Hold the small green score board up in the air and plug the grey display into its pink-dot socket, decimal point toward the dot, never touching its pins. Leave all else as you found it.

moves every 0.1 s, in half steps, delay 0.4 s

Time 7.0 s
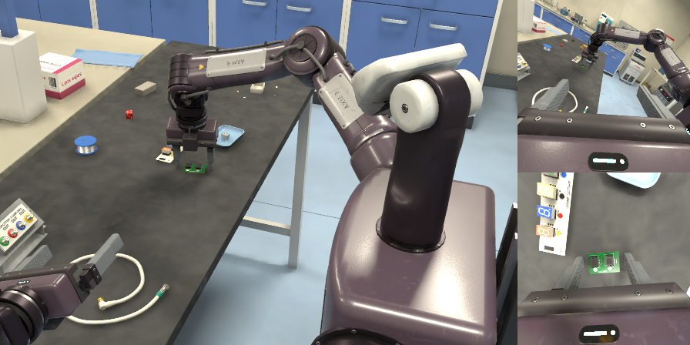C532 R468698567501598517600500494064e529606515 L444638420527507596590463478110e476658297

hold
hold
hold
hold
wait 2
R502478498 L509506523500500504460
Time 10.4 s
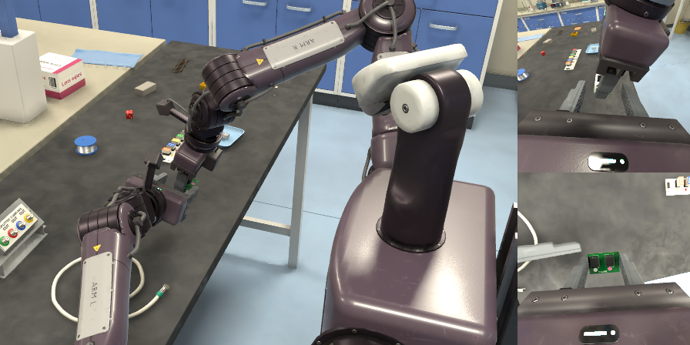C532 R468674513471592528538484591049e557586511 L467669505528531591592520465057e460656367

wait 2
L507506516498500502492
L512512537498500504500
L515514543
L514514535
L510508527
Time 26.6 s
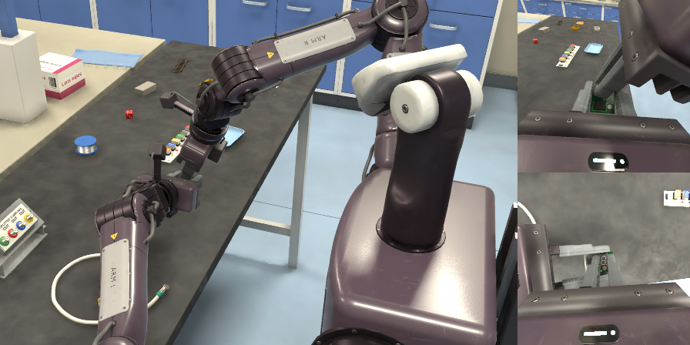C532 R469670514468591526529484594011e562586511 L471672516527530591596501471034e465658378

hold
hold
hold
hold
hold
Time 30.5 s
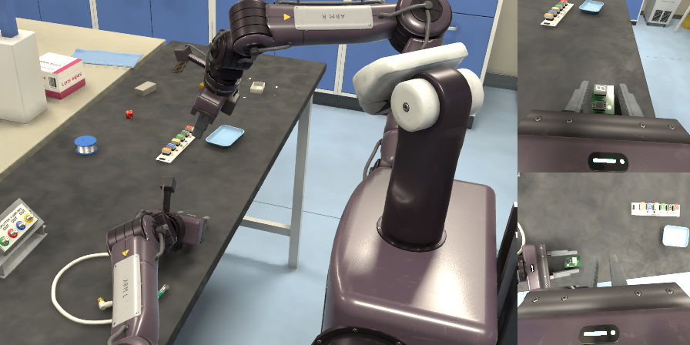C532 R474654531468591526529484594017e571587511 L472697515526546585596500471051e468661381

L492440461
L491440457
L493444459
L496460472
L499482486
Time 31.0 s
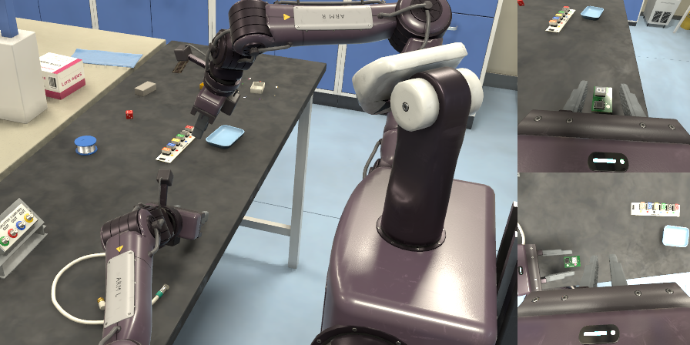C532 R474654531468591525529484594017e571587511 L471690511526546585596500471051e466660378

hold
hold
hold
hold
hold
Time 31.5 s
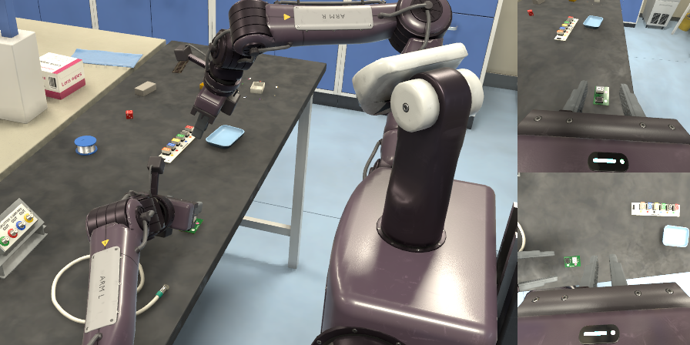C532 R474654531468591526529484594017e572587511 L469680504526546585596500471051e461656371

hold
hold
hold
hold
hold
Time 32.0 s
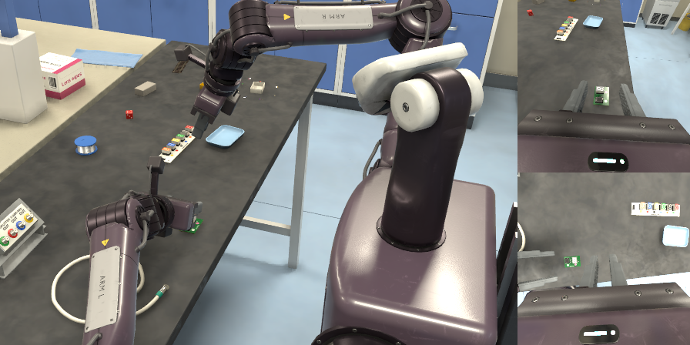C532 R474654531468591526529484594017e572587511 L469680504526546585596500471051e461656371

hold
hold
hold
hold
hold
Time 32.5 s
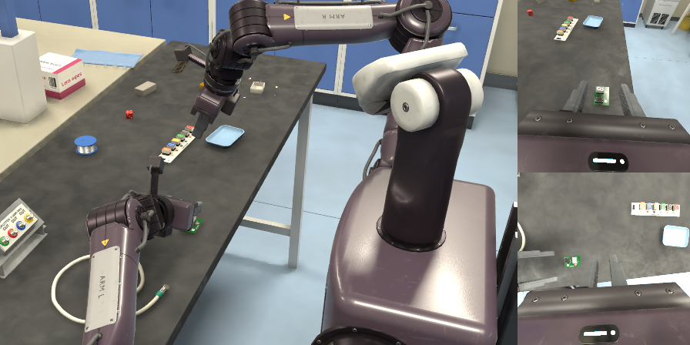C532 R474654531468591525529484594017e572587511 L469680504526546585596500471051e461656371

done
